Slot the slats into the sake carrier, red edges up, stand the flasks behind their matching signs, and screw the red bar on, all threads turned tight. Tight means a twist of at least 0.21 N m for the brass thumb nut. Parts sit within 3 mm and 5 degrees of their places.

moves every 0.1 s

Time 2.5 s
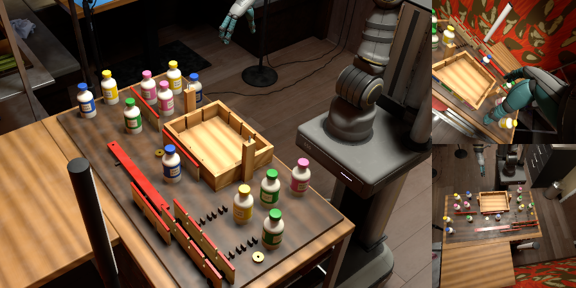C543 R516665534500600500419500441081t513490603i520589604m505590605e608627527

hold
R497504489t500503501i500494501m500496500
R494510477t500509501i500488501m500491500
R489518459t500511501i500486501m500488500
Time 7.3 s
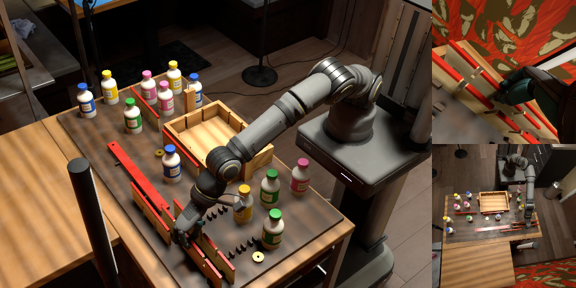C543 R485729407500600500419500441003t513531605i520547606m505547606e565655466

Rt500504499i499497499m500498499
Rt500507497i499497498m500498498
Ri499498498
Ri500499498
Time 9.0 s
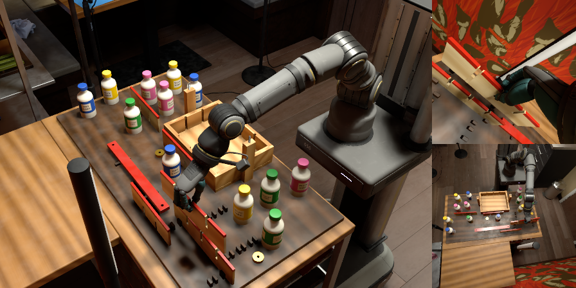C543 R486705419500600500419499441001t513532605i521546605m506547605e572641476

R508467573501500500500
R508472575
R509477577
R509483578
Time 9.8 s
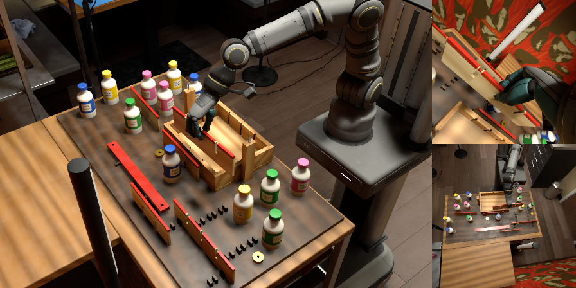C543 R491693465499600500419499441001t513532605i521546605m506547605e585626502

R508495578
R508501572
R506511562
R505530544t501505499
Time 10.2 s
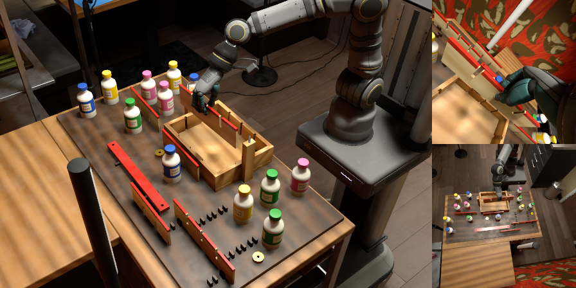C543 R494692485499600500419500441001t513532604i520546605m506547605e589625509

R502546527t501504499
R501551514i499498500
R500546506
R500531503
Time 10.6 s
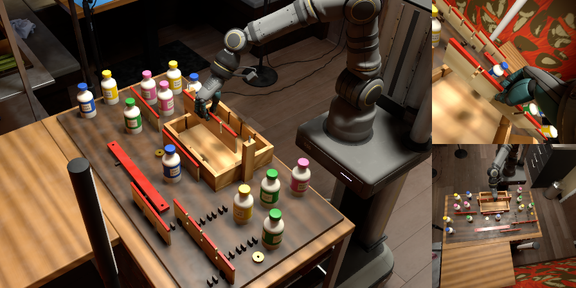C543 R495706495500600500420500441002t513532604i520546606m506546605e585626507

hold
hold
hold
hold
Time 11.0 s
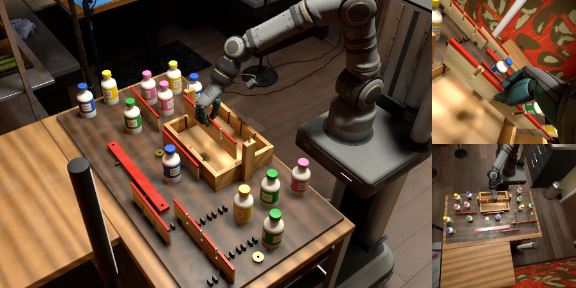C543 R495710495500600501419500441002t513532604i520546606m506546605e583626506

hold
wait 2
R499500498
hold
hold
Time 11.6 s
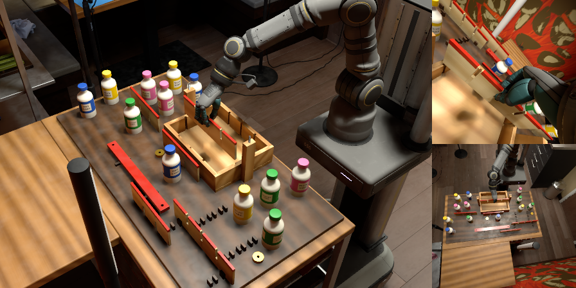C543 R495710495500600501419500441002t513532604i520546606m506546605e583626506

R500500499
hold
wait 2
R499503500498500501500
R499505499497500503500
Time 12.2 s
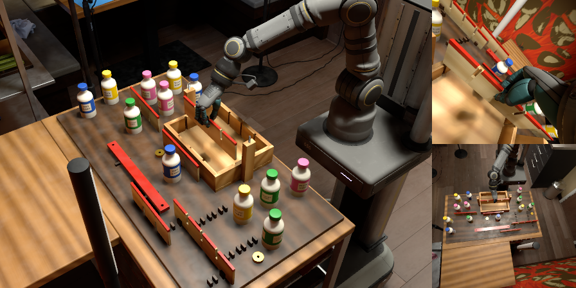C543 R495710494500600501419500441002t513532604i520546606m506546605e583626506

R499507500
R500507500
R500506500
R500506500
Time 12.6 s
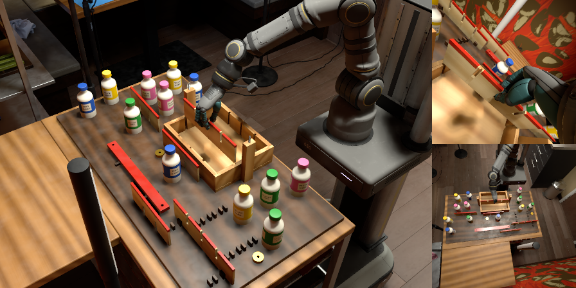C543 R495712494497600498419496441002t513532604i520546606m506546605e582627506

R499505500
R500505500
hold
hold
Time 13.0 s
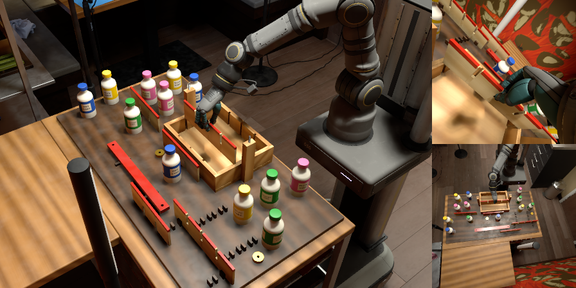C543 R495714494497600498420496441002t513532604i520546606m506546605e581627506

hold
R499500500
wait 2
R499506500
R499513501
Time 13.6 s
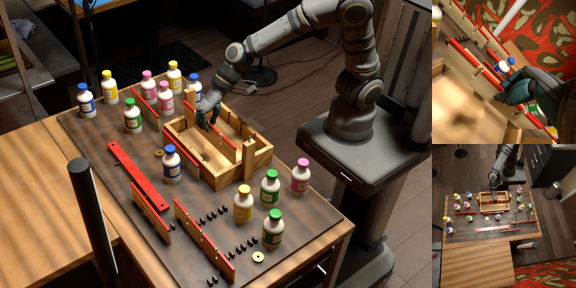C543 R494715494497600498419496441002t513532604i520546606m506546605e581627505

R499520501
R499523501
R500524500
R500523500
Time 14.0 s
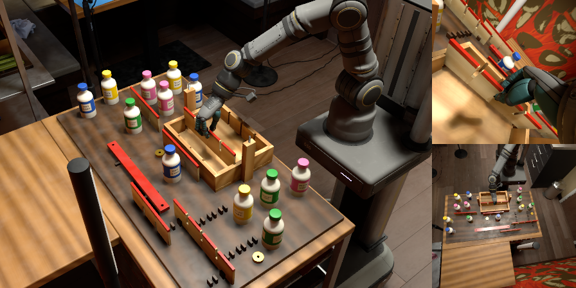C543 R494721495497600498419496441002t513532604i520546606m506546605e577628504

R500520500
R500515500t500503499i500498499m500498499
R500510500t500501500i500499500m500499500
R500506500t500499500i500501500m500501500
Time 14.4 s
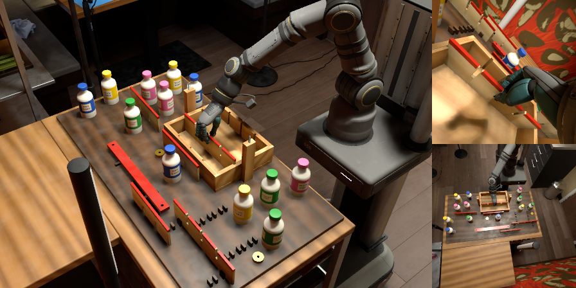C543 R494726494497600498420496441003t513531605i520546606m506547605e574630503

Rt500499500i500502500m500502500
Rt500498500i500502500m500502500
Rt500497500i500503500m500503500
Rt500494500i500507500m500506500
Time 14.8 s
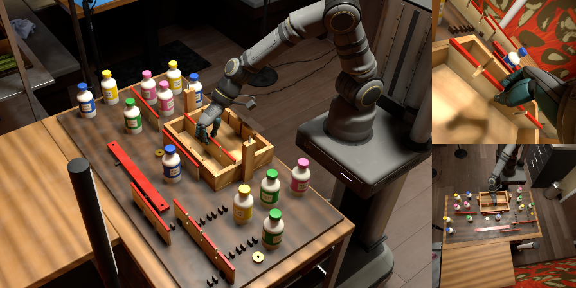C543 R494727495497600498419496441008t513529605i520549606m506549605e573630503

hold
hold
Ri500501500
hold
R499498500
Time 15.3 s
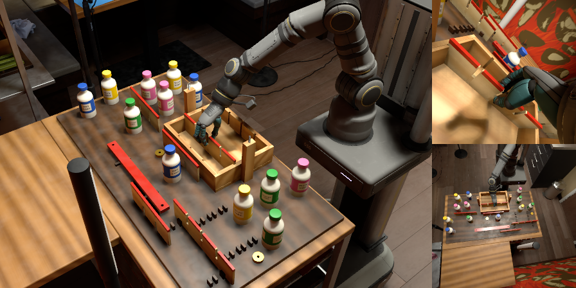C543 R494727495497600498419496441017t513524605i520554606m506554605e573630503

R499490500
R499481498
R500474492
R499473482
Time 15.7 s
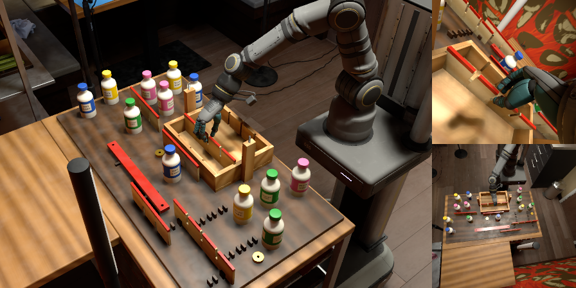C543 R494722493497600498420496441017t513524605i520554606m506554605e576629504

R499479465
R498487448501500499500
R498495435
R497499429
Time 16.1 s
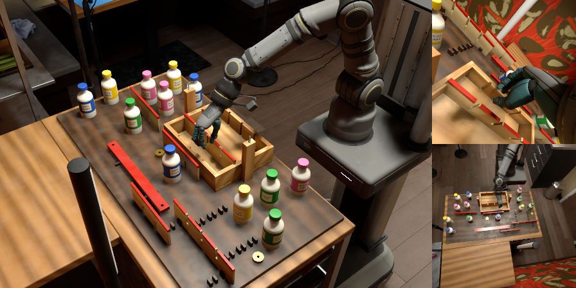C543 R494718482498600499419497441017t513524605i520554606m506554605e579628502

R497501426
R498502425e495509468
R498503425500500499500
R498503425
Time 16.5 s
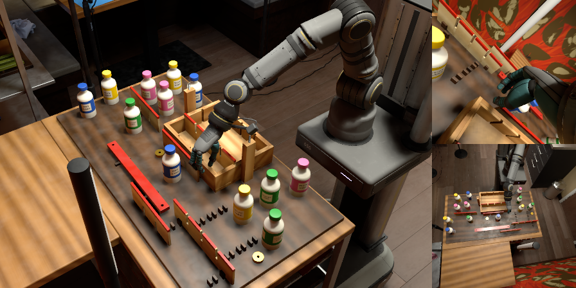C543 R493718457499600499419498441017t513524605i520554606m506554605e578630493

R498503425
R498503425
R498503425500500500500
R498503426
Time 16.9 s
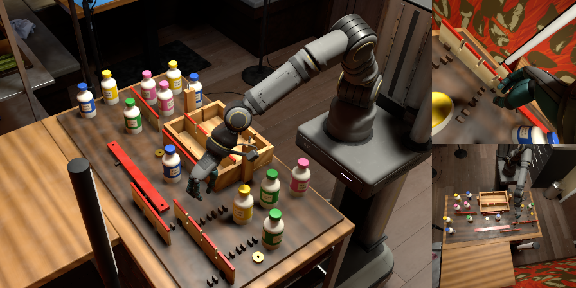C543 R493719434499600500419499441017t513524605i520554606m506554605e577636480

R498502429501500500500
R498503436
R499504450
R499507466
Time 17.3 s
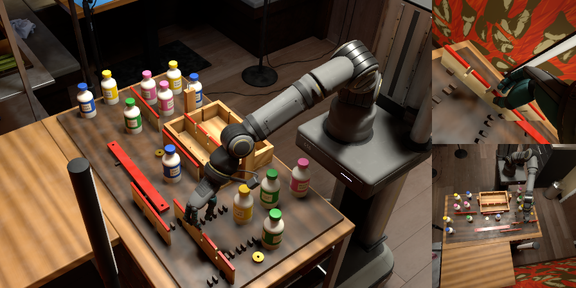C543 R492720417500600501419500441017t513524605i520554606m506554605e577645468

R500506482
R500504492
hold
hold
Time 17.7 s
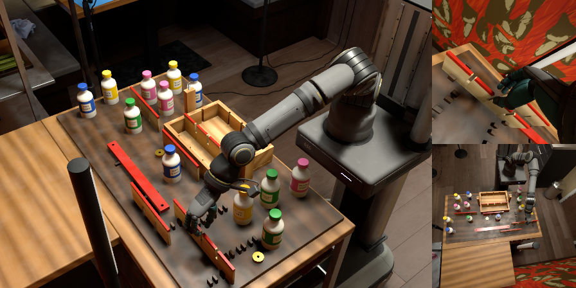C543 R493722412499600501419500441017t513524605i520554606m506554605e576648465

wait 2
R499500501500500499500
R499501501
R499507501
R500515501t500504500i500496500m500497500
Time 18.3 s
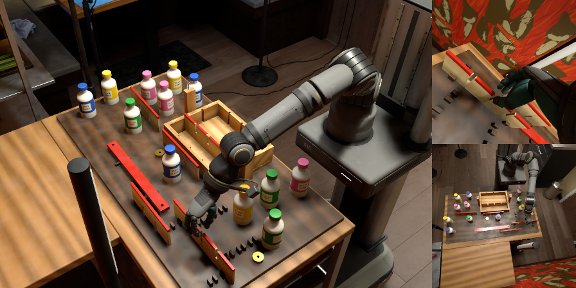C543 R492722412500600501419500441017t513524605i520554606m506554605e576648465

R500521501t500506500i500494500m500495500
R500523501i500493500m500495500
R500517500t500505500i500493500m500494500
Rt500505500i500493500m500494500
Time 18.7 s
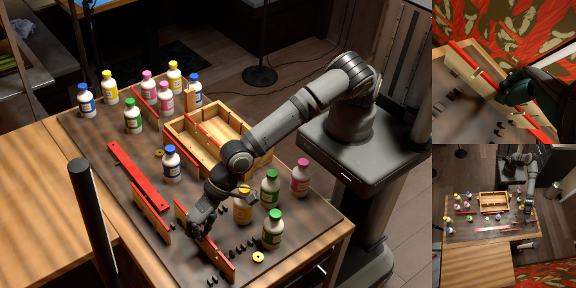C543 R492729412500600501419500441004t513530605i520547606m506547606e574650465

Rt500505500m500494500
R500501501t500503499m499499499
Rt500507497i498495498m499499498
hold
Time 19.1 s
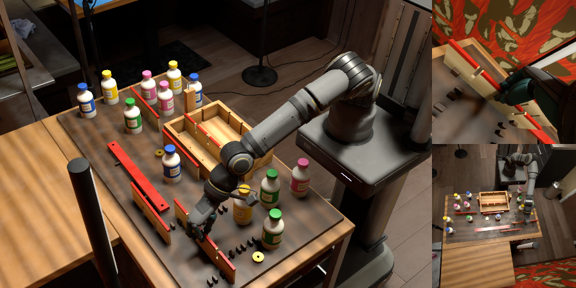C543 R493730412500600501419500441001t513531605i520545606m505546605e574650465

Ri499496498m500498499
Rt501506498
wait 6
R500492501
R500482502
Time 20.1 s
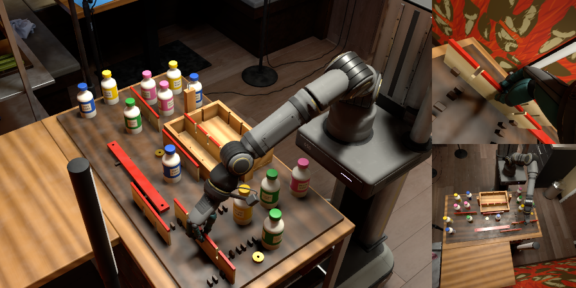C543 R492729412500600501419500441001t513531604i521545606m506546605e574650465

R500466504e511489505
R501454510e514483509
R503448524
R506448539
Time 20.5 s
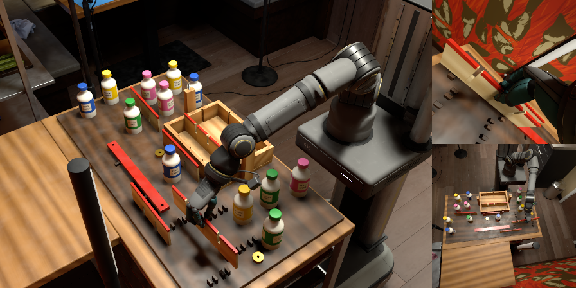C543 R493716416500600501419500441001t513531604i521545606m506546605e578645467

R508452554
R510456562
R511459567
R512461568
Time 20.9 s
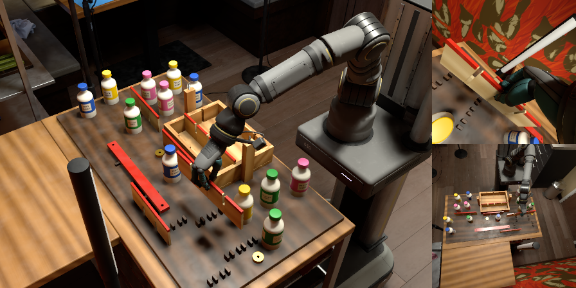C543 R496703433500600500419500441001t513531604i521545606m506546605e583634479

R511464570
R511466571
R511469573
R512472574
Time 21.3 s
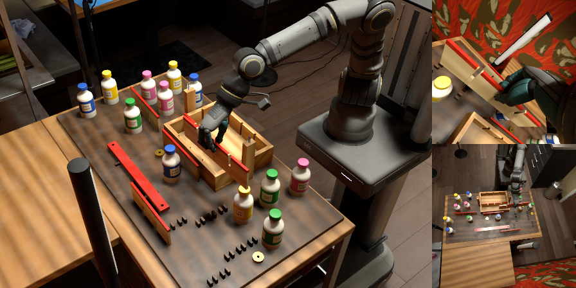C543 R499692455500600500419500441001t513531604i521545606m506546605e589626497

R512475575
R512476575
R512477576
R511479576
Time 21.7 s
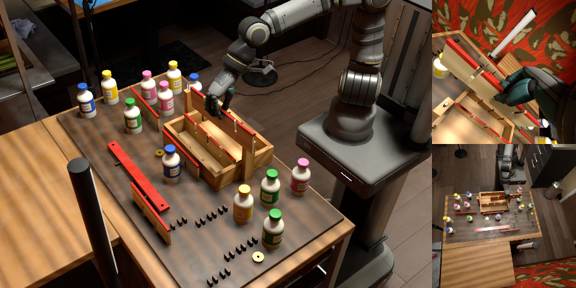C543 R503685477500600500420500441001t513531604i521545606m506546605e594625519

R511488575e522512551
R511500572e521513543
R510521561e515512534
R507540547e508509524
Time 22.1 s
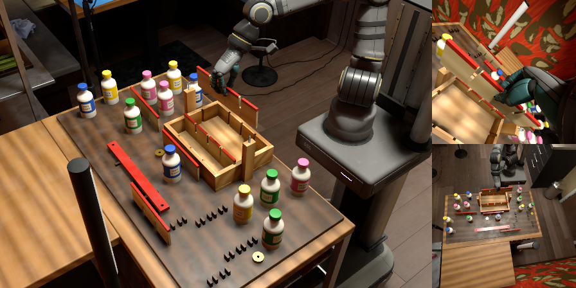C543 R506686498500600500419500441001t513531604i521545606m506546605e601628533

R504558530
R502566516
R501561507
R501550502
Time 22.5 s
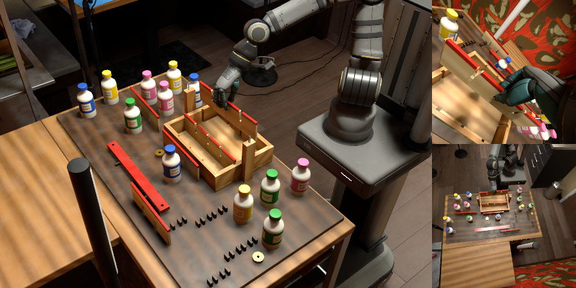C543 R507704504500600500420500441001t513532604i521545606m506546605e599630537

R500532500
hold
hold
hold
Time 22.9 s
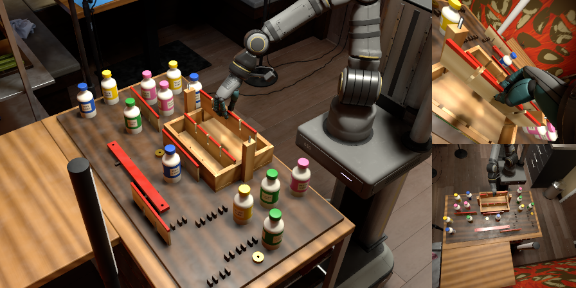C543 R507710504500600500419500441001t513531604i521545606m506546605e596630538

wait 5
R499500499
hold
hold
hold
R499500500500502501500
R499501500500503502500
